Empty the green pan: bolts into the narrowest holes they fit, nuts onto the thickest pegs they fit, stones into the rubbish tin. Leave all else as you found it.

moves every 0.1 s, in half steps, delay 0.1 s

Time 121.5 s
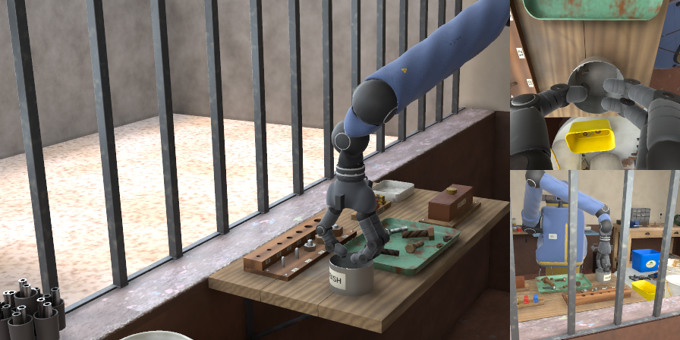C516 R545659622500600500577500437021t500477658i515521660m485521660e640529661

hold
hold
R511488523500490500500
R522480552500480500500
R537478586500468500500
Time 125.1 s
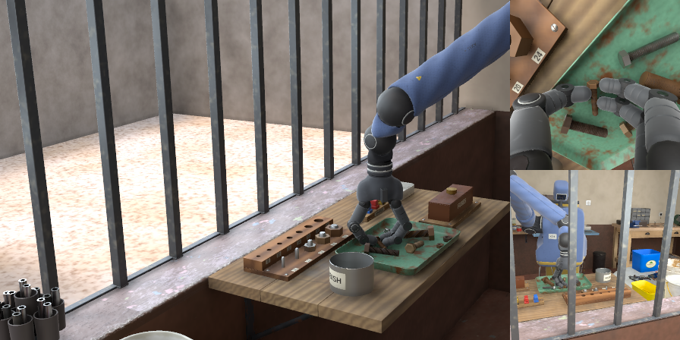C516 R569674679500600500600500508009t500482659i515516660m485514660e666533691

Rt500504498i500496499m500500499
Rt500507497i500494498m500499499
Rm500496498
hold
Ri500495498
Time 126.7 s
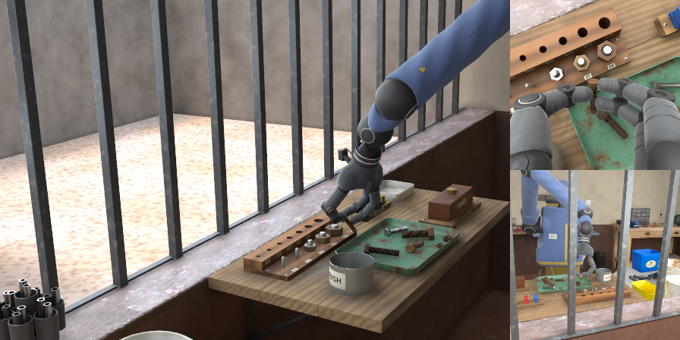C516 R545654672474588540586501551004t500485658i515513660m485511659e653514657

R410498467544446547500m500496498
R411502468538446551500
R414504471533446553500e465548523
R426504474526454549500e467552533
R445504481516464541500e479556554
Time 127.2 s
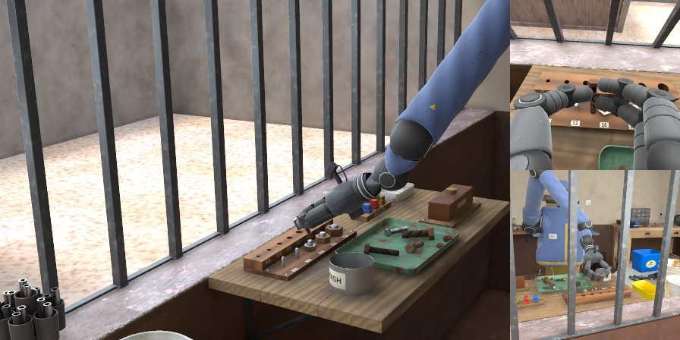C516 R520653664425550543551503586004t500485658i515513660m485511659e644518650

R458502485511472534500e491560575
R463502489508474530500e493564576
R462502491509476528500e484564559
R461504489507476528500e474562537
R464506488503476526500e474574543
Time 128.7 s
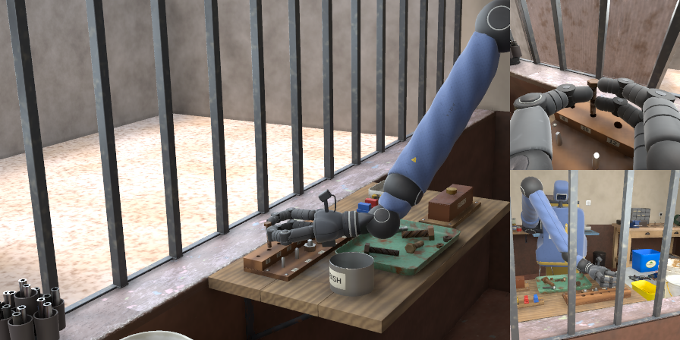C516 R501655659402509516516502599004t500485658i515513660m485511659e637544673

R500506496e505526527
R501504498e507526528
R501506498e506528529
R501506498e506528529
R501508498e505530527
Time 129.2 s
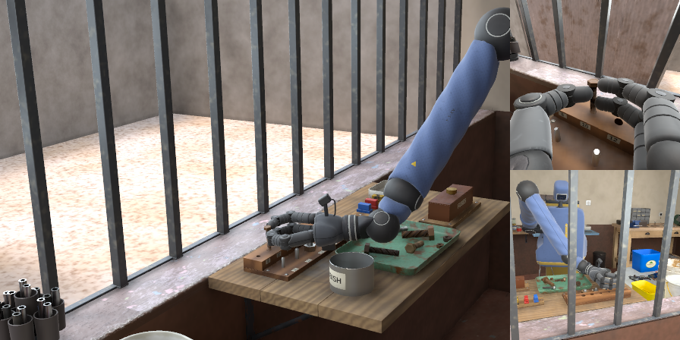C516 R501657659402509517517499599004t500485658i515513660m485511659e639550679

R501508498e505530527
R501508498e505530527
Re504522520
R500502496
hold
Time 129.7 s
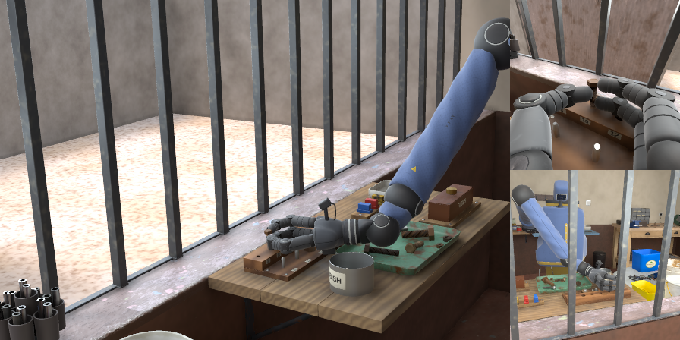C516 R501660659402509517517499599004t500485658i515513660m485511659e640556685

hold
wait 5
Rt500503498i500497498m500498499
Rt500501500i500499500m500499500
Rt500499500i500501500m500501500
Rt500497500i500503500m500503500
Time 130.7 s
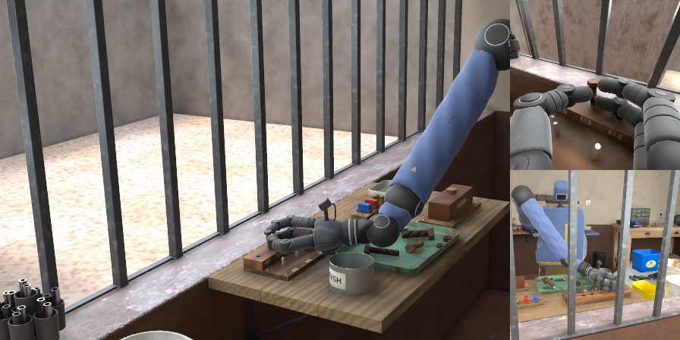C516 R501660658402509516516499599004t500485658i515513660m485511659e640556685

Rt500496500i500504500m500504500
Rt500493500i500507500m500508500
hold
Rm500505501
Rt500499500m500503501
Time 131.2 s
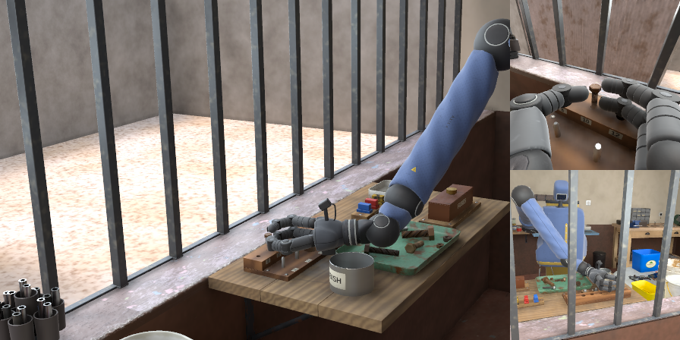C516 R501660658402509516516499599018t500478659i515519660m485518659e640556685

hold
hold
hold
hold
hold
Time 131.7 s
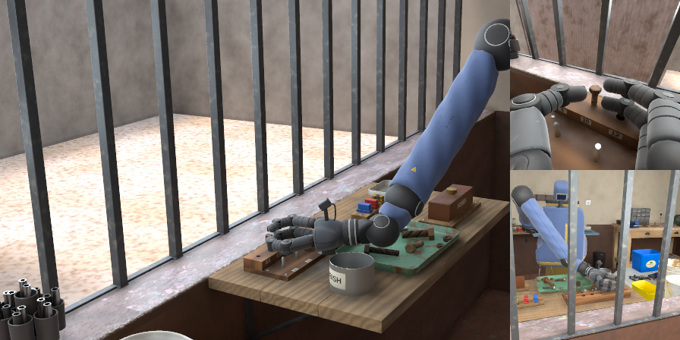C516 R501660658402509516516499599021t500477659i515521660m485521660e640556685

R516484494
R535470492501498498500
R553464496501494489500
R564470501499488478500t500497500i500504500m500504500e583446541
R582478509498478462500
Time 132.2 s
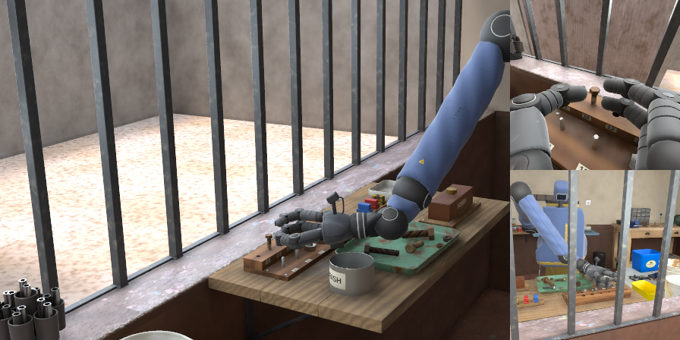C516 R507655658402512515515499599021t500477659i515521660m485521660e646550687

R599486515498470448500i500503500m500503500
R609488517499466440500
R610490516503466437500e620414507
R610490516506464435500e622456532
R615492518511462433500e610486544
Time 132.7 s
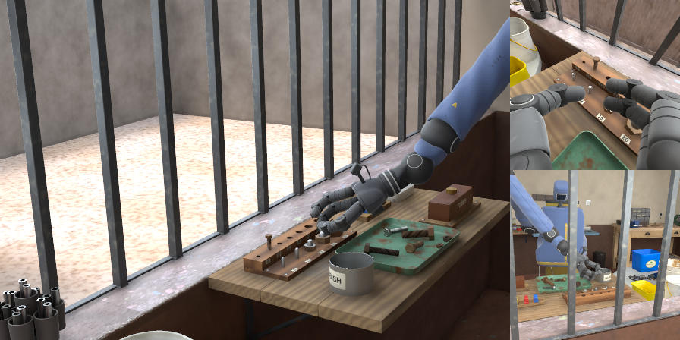C516 R532653660414551492490498599027t500474659i515524660m485524660e675526692

R619492520517462431500e570474510
R617494515521462430500e518442456
R613500508527462433500e476420409
R611512508529462437500e447418385
R608526510531464442500
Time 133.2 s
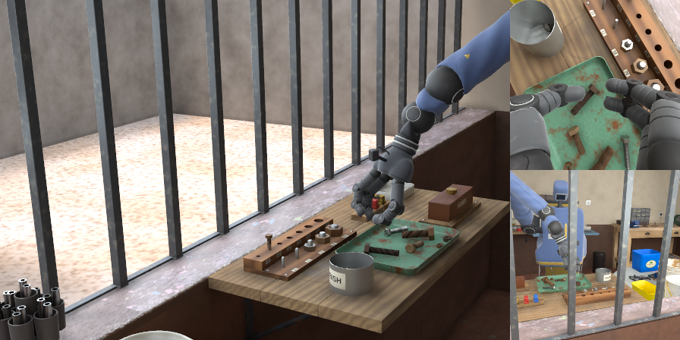C516 R564653664460590482456498590027t500474659i515524660m485524660e691514689

R601542510533466447500
R576552507527474460500
R540552503515486476500
R515538500
R504518500503498495500
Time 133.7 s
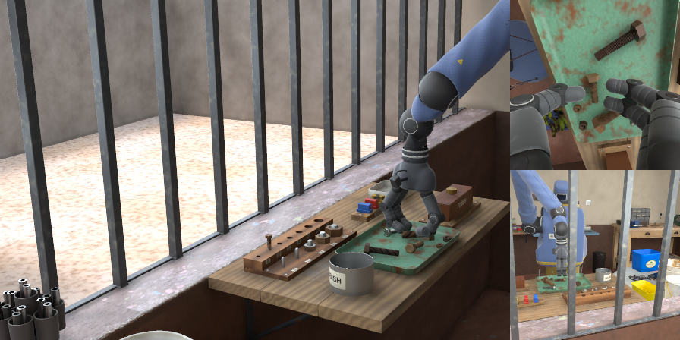C516 R586663667497600498436499577027t500474659i515524660m485524660e675504666

hold
hold
R500500496
R500512496
R502524496
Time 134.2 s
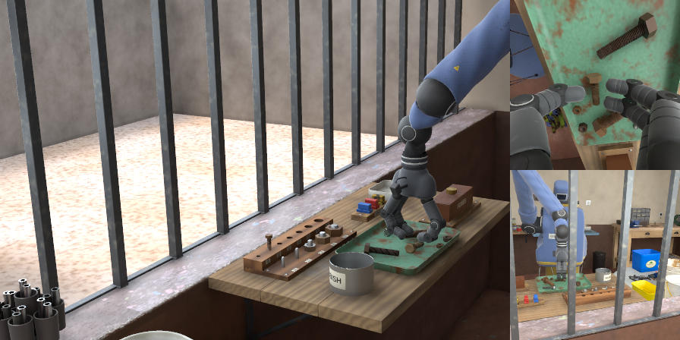C516 R587667667500600500435500576027t500474659i515524660m485524660e672505665

R502528496
R499524497
R500518496
R500512496
R501506498
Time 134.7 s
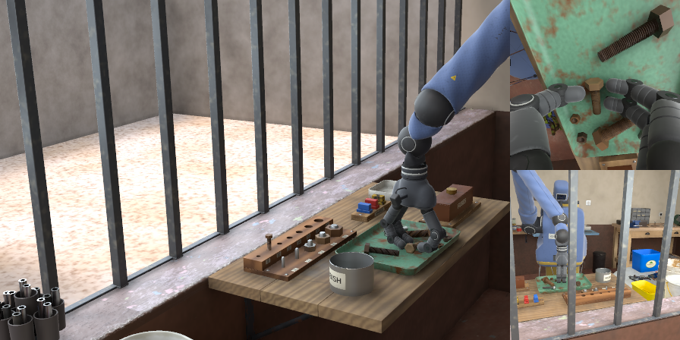C516 R587673667500600500435501576027t500474659i515524660m485524660e669509667

hold
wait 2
Rt500506500i500496500m500495500
hold
Ri500496500
R499498497t500503500i500501500m500496500
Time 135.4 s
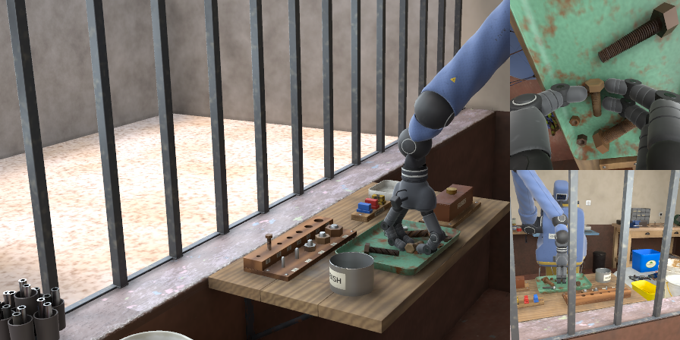C516 R588674667500600500435501576020t500479658i515522659m485521660e668509667

Rt500497500m500496500
R499500497m500496500
Rm500496501
Ri500501501m500496501
Rm500496501
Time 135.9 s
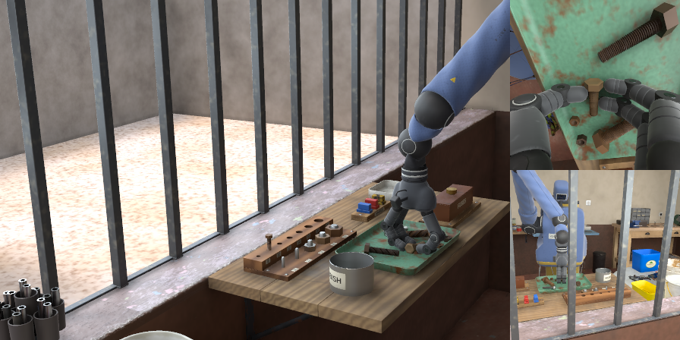C516 R587674667500600500435500576018t500478658i515522659m485515659e668509667

Rm500495501
Rm500495500
Rm500495500
Rt500503500i500499500m500500499
Rt500506498i500496499m500499499
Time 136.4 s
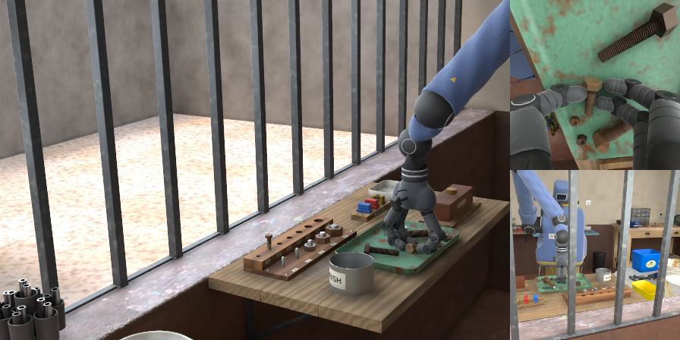C516 R587674667500600500435500576017t500477658i515522660m485509660e668509667

Rt500509497i500494498m500497498
R499498497t500507497m500496498
Rt500507497i500494498m500494497
Rt500507497
Ri500494498
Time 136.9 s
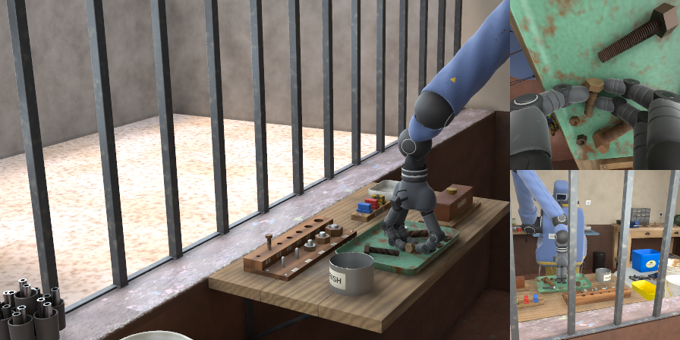C516 R587674667500600500435500576012t500480658i515520659m485510659e668509667

hold
hold
R494474499498502504500
R482450501494506508500
R458428505486512520500
R434426509478518534500
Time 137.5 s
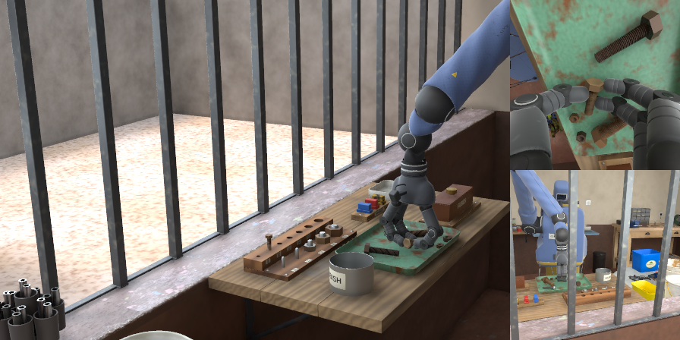C516 R586669667498600498436500577012t500480658i515520659m485510659e672507668

R415432518473524545500
R401446518469526552500e581560615
R393460517471528557500
R388472514474528561500
R388486514476528566500
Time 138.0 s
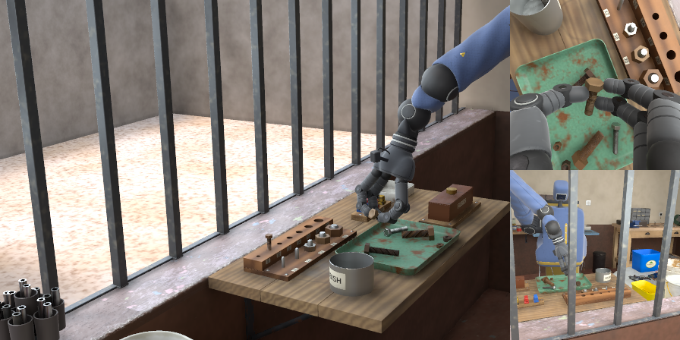C516 R562654670458589481454497588012t500480658i515520659m485510659e692517692

R386496513478528567500
R390502513482528567500e491638591
R396502511488526565500e466626564
R400504506490526564500e443626546
R400508506493524563500e414618524
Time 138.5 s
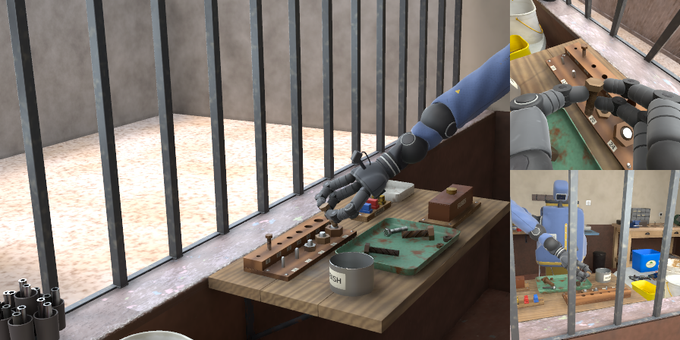C516 R533652675415550484478494597012t500480658i515520659m485510659e692546713

R411510507496522556500e411620516
R431510506499518544500e433626520
R459508503499512530500e460604519
hold
R495498496
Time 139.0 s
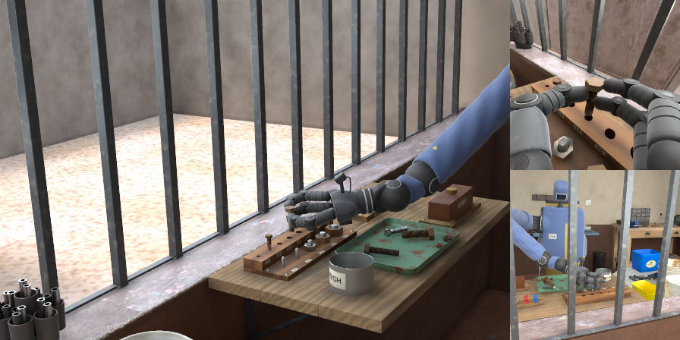C516 R513653678401512499498492600012t500480658i515520659m485510659e675571718

R498496495501502503500
hold
R499500497
R501502498
R501504498503500499500
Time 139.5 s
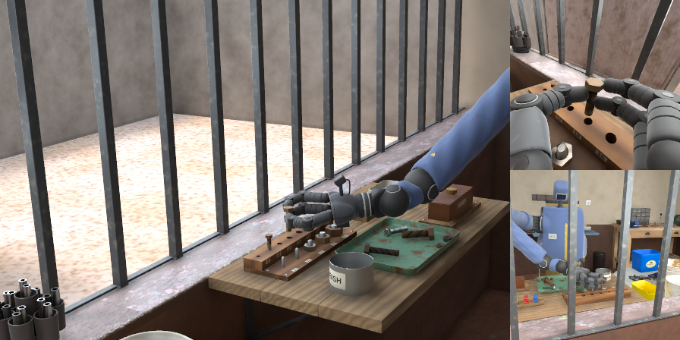C516 R512653678400510500499492600012t500480658i515520659m485510659e674574718

R500508496
R500508496503500497500
R500510496503500497500
R499508497505500498500
R499510497
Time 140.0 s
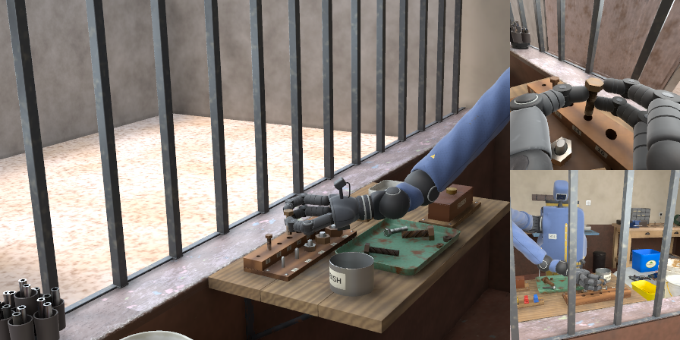C516 R512655678401511500499490599012t500480658i515520659m485510659e673574718

R499506497
R502506496
R501506498
R501508498e491502496
R499508497e491502496
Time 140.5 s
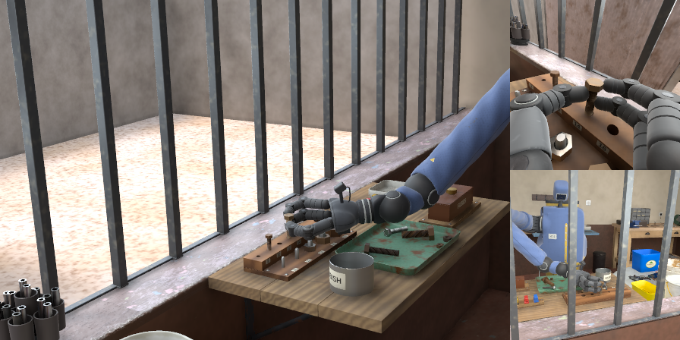C516 R512658678401511500499488599012t500480658i515520659m485510659e672575718

R499508497e491502496
R499510497
R499506497
hold
hold
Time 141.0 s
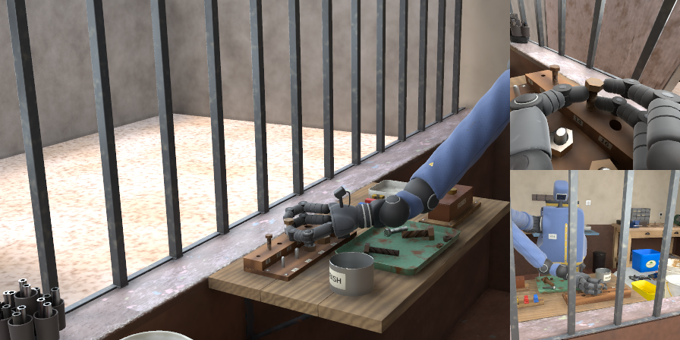C516 R512661678401511500499488599012t500480658i515520659m485510659e670576717

hold
Rt500504498i500497499m500497499
Rt500499500i500499500m500499500
Rt500498500i500501500m500501500
Rt500497500i500503500m500503500
Rt500497500i500504500m500504500
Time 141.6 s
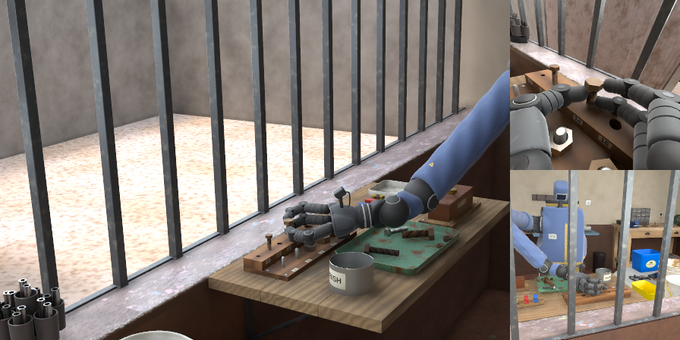C516 R512661678401511500499488599015t500478658i515521660m485511660e670576717

Rt500494500i500507500m500511500
Rt500494500i500505500m500515500
Rt500498500i500501500m500510500
Rt500501500i500498500
hold
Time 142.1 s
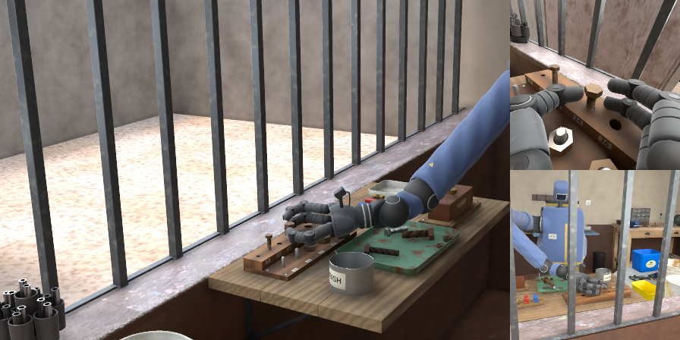C516 R512661678401511500499488599031t500472658i515526660m485525660e670576717

hold
hold
R519482498
R538466498500500496500
R561462502500506485500e551422499
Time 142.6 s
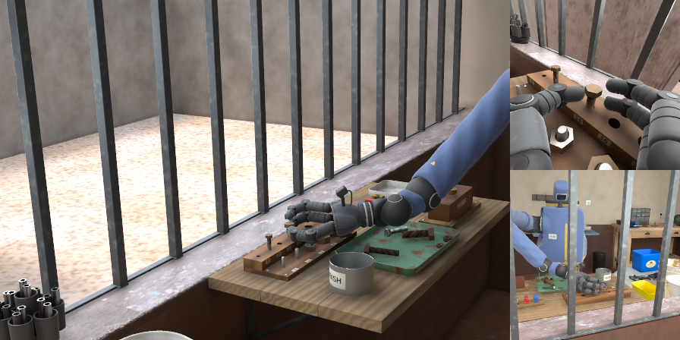C516 R514659678401512501499488599028t500474658i515525660m485525660e671575717

R574470501502512472500t500496500i500504500m500504500e552388482
R582480503501516459500e552364464
R586488505500518452500m500503500e543356445
R591490507500520447500e530352426
R600490509498524442500
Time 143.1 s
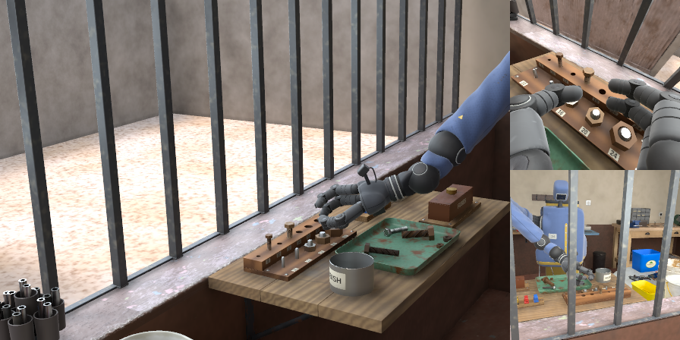C516 R535654679409539511507488599036t500470658i515528660m485528660e684547711

R605490511496526437500
R614492515494530431500e503374393
R622494517492532428500e503412418
R625494516489534424500e505470471
R628502518484534424500e492494490
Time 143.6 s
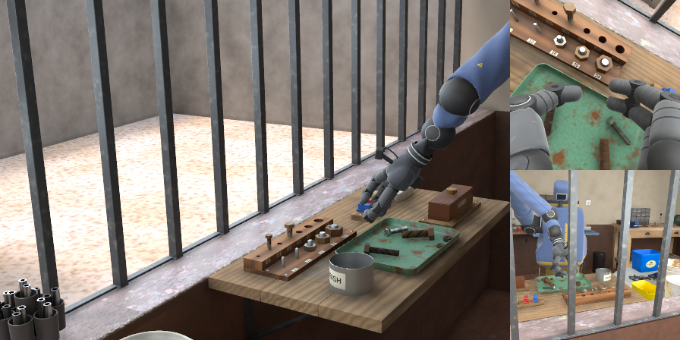C516 R562654683441577523520486597036t500470658i515529660m485529660e690516690

R624514518484534426500e468492479
R617526515484532431500e446496468
R590536506486526445500
R554544503490516464500e452534509
R524534500496508480500e465536519
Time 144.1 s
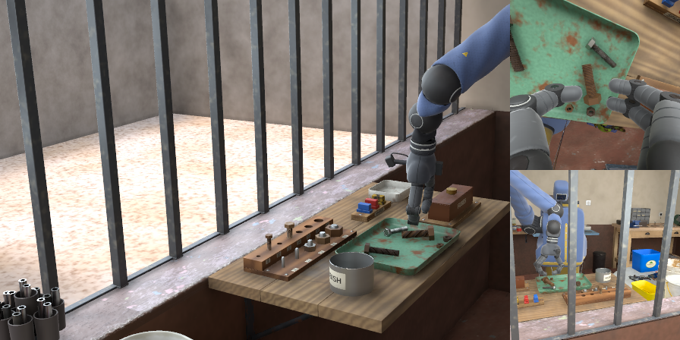C516 R595661687501598517538484591036t500470658i515529660m485529660e686515687

R509518500
hold
hold
R496514494500498500500
R494530495500496500500
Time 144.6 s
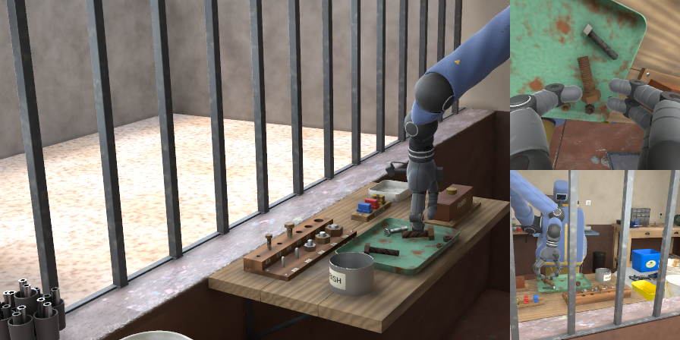C516 R597664687507598516539482591036t500470658i515529660m485529660e682519690

R495536496
R496526494500498500500
R496514485
R494506475
R490500469
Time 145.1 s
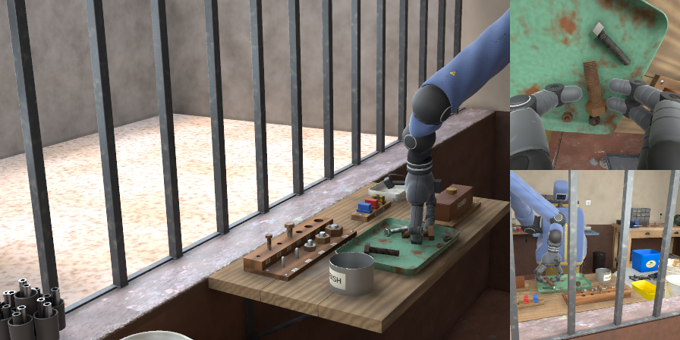C516 R596672685507599516536483592036t500470658i515529660m485529660e678524691

R487496470
R491482481500504500500m500499500
R497470492500512500500
R501468498497536501500e508496502
R500476500497560503500
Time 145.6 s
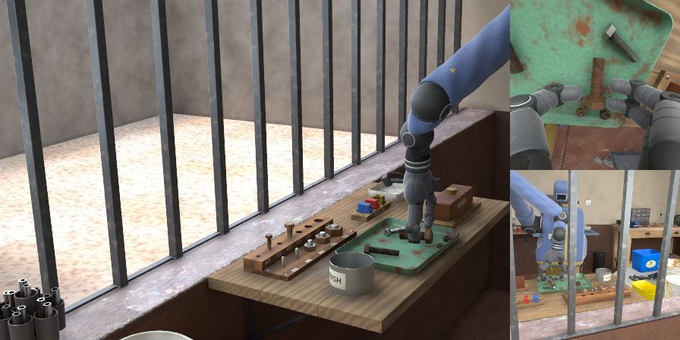C516 R594668681507599515542483589036t500470658i515529660m485529660e677523689

R500482500497578503500
R500486500497590503500
R501488498497594503500
R501492498498594504500t500498500i500502500m500502500e516538541
R501492498500594504500e522536539
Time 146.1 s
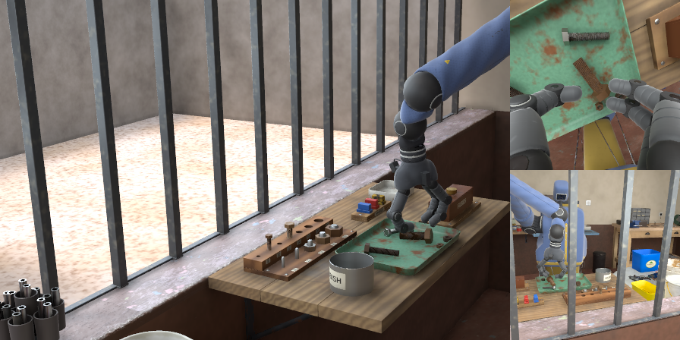C516 R594665681512599504593488536036t500470658i515529660m485528660e680528696

R502494496500592504500m500502500e526538543
R503494499500592504500
R501496498500594504500
R503498499502594505500e529540538
R502498496503594503500
